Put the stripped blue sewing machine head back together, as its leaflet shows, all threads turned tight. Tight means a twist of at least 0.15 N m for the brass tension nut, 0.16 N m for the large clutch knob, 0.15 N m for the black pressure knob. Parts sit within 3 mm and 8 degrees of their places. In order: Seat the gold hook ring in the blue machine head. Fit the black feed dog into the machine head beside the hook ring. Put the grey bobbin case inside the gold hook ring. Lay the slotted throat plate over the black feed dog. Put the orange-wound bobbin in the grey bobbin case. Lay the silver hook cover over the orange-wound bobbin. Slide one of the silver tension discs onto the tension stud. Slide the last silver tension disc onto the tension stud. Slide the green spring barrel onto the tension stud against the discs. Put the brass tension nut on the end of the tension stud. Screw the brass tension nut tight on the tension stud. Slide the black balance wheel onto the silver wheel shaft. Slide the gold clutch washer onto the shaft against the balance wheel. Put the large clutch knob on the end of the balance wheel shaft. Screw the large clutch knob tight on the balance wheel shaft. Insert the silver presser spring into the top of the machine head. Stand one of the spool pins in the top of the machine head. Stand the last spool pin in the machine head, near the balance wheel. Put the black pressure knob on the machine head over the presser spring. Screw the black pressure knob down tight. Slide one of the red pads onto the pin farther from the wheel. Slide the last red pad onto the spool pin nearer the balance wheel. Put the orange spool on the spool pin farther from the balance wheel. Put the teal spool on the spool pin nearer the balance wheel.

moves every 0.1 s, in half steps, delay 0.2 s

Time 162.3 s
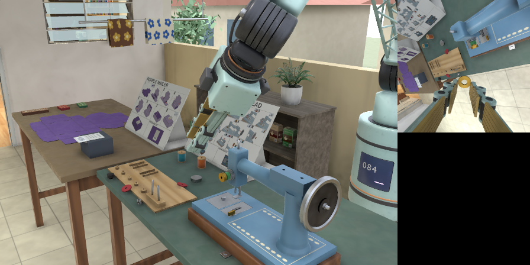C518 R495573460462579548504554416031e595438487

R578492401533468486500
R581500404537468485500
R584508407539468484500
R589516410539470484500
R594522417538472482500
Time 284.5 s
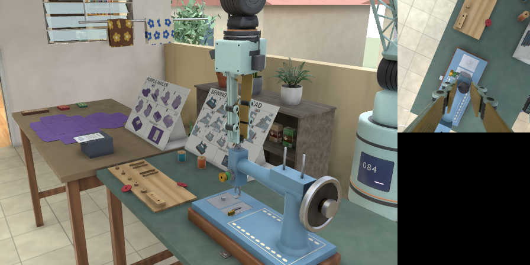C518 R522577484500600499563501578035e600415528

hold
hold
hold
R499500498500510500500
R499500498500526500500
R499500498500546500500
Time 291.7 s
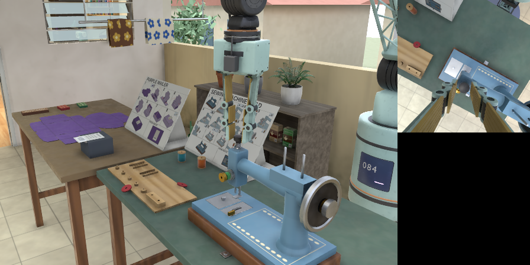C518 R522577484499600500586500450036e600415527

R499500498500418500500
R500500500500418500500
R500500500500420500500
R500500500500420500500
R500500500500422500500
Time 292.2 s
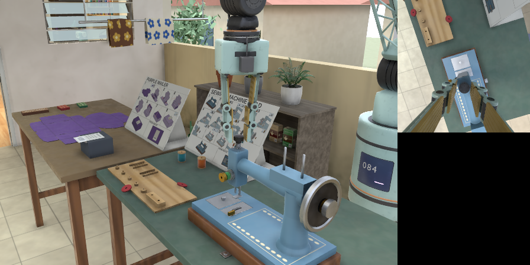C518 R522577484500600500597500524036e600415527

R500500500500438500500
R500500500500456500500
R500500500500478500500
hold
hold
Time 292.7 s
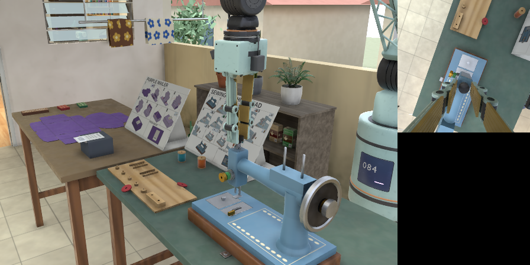C518 R522577484500600500568500573036e600415527

hold
R500500500500500500476
hold
hold
hold
hold
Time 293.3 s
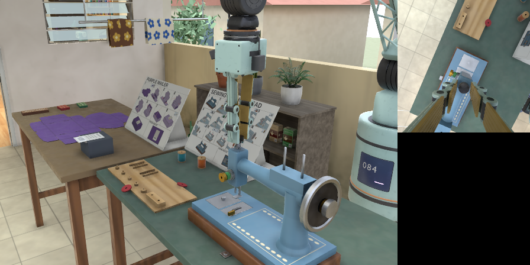C518 R522577484500600500563500578035e600415527

hold
R500500500500504500500
R498500501500522500500
R498500501500540500500
R499500498498560501500
R499500498498576501500
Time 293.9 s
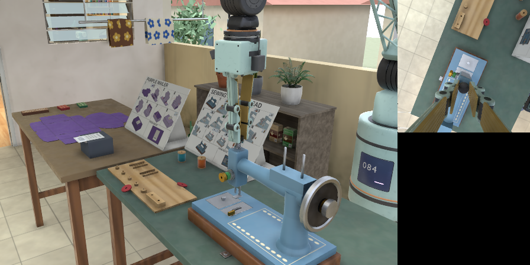C518 R522577484500600500565500576026e600415527

R497500499500582500500
R497500499500582500500
R497500499500582500500
R497500499498582501500
R497500499498584501500
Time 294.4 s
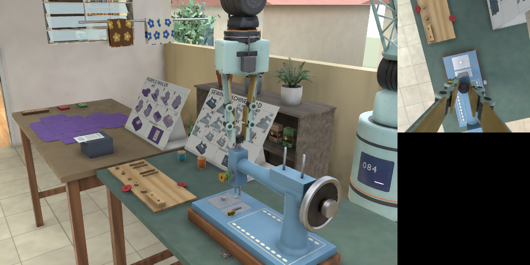C518 R522577484500600500599500516026e600415527

R497500499500584500500
R497500499501582502500
R497500499501582502500
R497500499499582503500
R496500499498582501500
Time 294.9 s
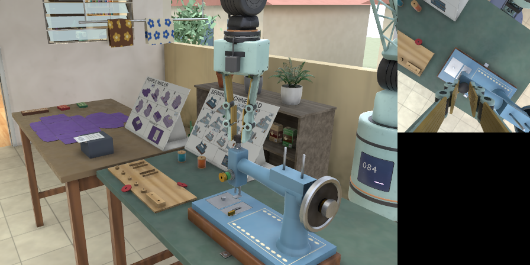C518 R522577484500600500586500449026e600415527

R496500499498584501500
R496500499500584500500
R496500499501582502500
R496500499501582502500
R496500501499584503500
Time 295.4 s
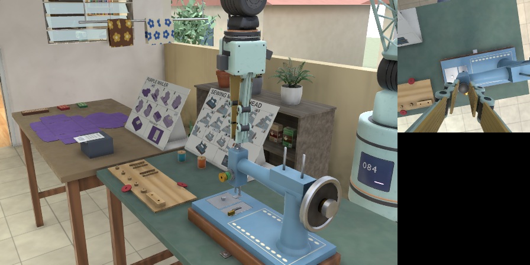C518 R522577484500600500527500404026e600415527

R496500501501584502500
R496500501501584502500
R496500501501582502500
R496500501500582500500
R496500501500582500500
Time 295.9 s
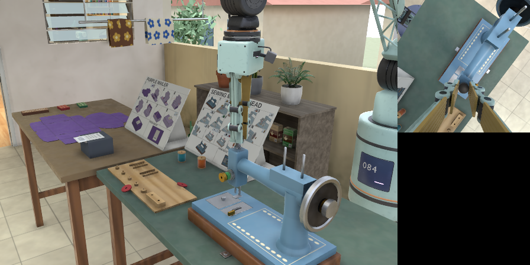C518 R522577484500600500446500416026e600415527

R496500501501582502500
R496500501501584502500
R497500503501584502500
R497500503498584501500
R499500503500582500500
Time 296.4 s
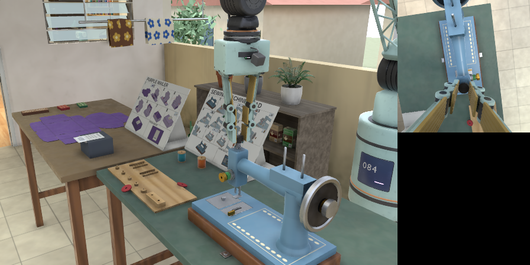C518 R522577484500600500405500469026e600415527

R499500503501582502500
R498500501503580501500
R499500503500570500500
R499500503500552500500
R499500503500530500500
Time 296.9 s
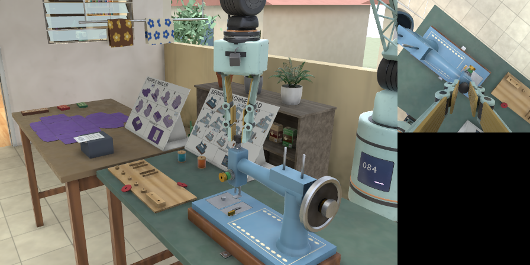C518 R522577484500600500410500543026e600415527

R498500501500512500500
hold
hold
R499500503500500500510
R499500503500500500509
hold
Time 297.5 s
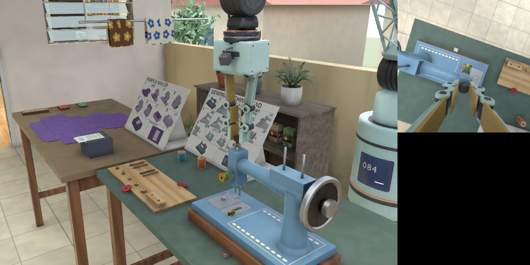C518 R522577484500600500429500570026e600415527

hold
R499500498500494500500
R500500500500478500500
R500500500500456500500
R500500500500436500500
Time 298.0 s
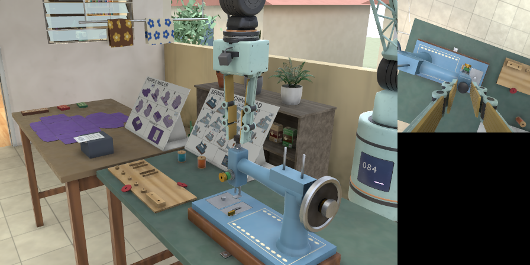C518 R522577484500600500429500570035e600415527

R500500500500422500500
R500500500500416500500
R500500500500416500500
R500500500500416500500
R500500500500416500500
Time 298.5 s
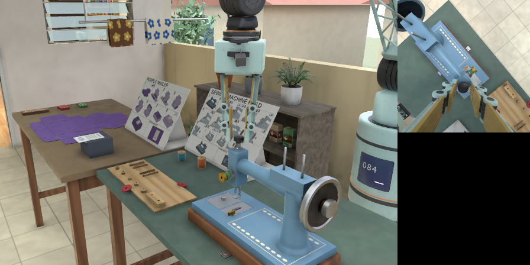C518 R522577484500600500401500517035e599415527

R500500500500416500500
R500500500500416500500
R500500500500416500500
R500500500500416500500
R500500500500416500500
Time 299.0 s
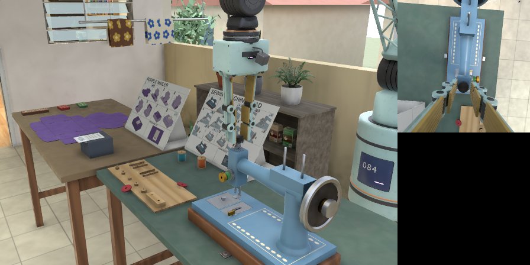C518 R522577484500600500418500442035e600415527

R500500500500418500500
R500500500500418500500
R500500500500418500500
R500500500500418500500
R500500500500418500500
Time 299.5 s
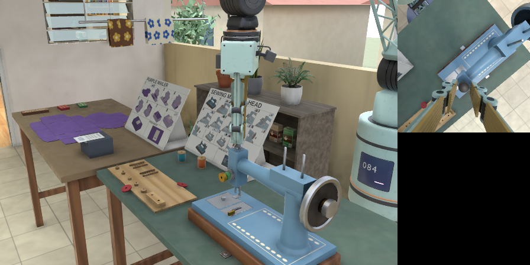C518 R522577484500600500475500403035e600415527

R500500500501418502500
R500500500501420502500
R502500499500420500500
R500500500500420500500
R500502500500420500500
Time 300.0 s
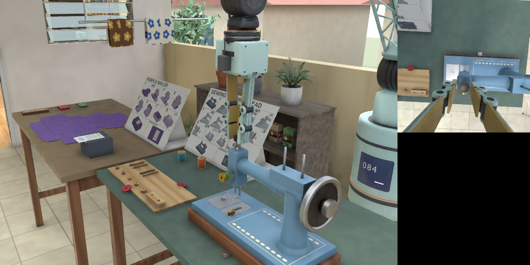C518 R522577484499600500549500413035e600415527

R500500500500420500500
R500500500502418499500
R500500500502420499500
R500500500500420500500
R500500500500420500500
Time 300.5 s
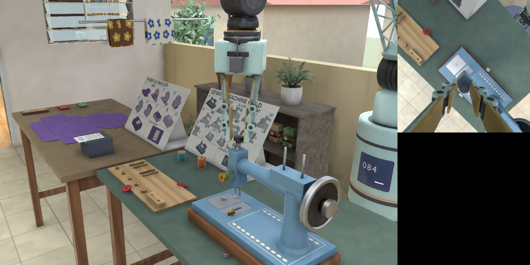C518 R522577484500600500597500477035e600415527

R500500500500418500500
R500500500500420500500
R500500500500420500500
R500500500500424500500
R500500500500438500500
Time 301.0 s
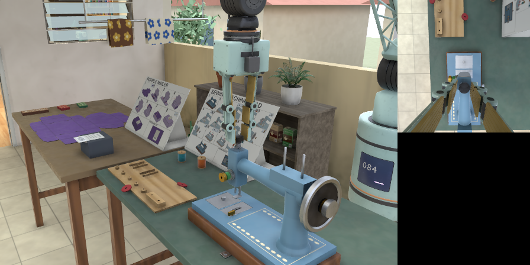C518 R522577484500600500587500550035e600415527

R500500500500458500500
R500500500500480500500
R500500500
hold
hold
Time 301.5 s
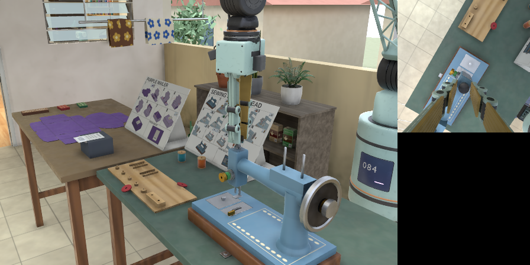C518 R522577484500600500553500585035e600415527

R500500500500500500477
hold
hold
hold
hold
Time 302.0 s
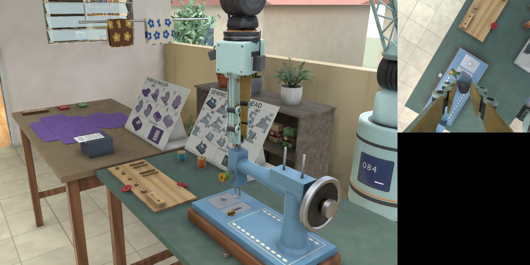C518 R522577484500600500553500585034e600415527

hold
R500500500500506500500
R500500500500522500500
R500500500500542500500
R500500500500562500500
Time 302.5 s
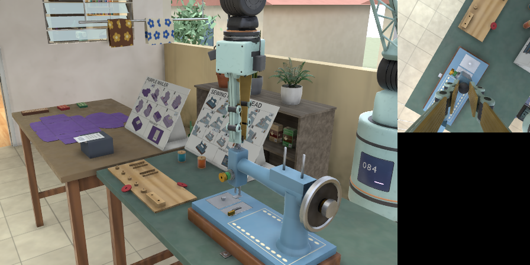C518 R522577484500600500555500584026e600415527

R499500498500576500500
R499500498500582500500
R499500498500582500500
R499500498498582501500
R497500499498582501500
